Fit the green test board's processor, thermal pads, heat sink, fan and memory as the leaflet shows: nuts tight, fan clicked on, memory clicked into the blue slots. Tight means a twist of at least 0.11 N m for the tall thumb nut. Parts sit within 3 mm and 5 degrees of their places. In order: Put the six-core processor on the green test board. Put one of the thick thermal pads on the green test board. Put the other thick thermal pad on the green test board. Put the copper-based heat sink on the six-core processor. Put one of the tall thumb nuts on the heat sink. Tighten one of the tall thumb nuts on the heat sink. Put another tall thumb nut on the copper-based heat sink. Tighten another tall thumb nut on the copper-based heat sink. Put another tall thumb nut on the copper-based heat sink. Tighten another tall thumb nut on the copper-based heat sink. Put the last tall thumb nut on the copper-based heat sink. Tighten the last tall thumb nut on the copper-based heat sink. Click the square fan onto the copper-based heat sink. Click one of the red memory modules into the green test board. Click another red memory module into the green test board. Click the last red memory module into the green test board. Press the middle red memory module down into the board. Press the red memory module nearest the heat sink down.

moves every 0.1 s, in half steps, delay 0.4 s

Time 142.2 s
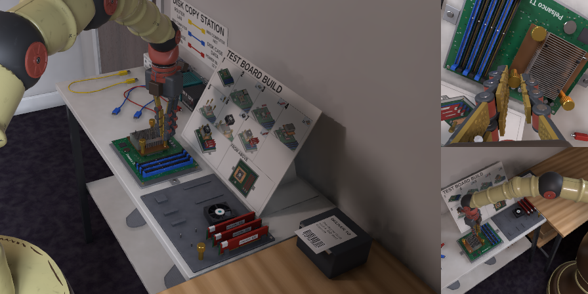C533 R472688555500600501413500550016e448569464

R503502487
R505504486
R499494496500500500500
hold
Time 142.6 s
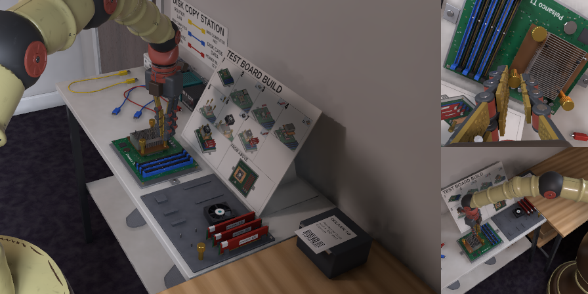C533 R472688555500600501413500549016e448568463

hold
hold
hold
R501494496500508500500
